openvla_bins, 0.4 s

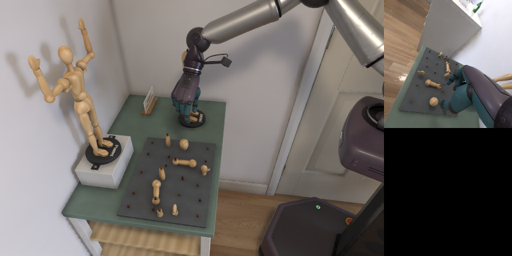R -3 -44 867, 4 70 71, -41 66 -63, 24, tips 15 20 124, 15 74 126, 6 44 74, -10 40 66, -21 39 60. Camera 745, -1 -74 -67

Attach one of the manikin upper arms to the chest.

130 173 134 131 85 88 65 128 128 128 128 128 128 128 128 128 128 128 128 128 128 128
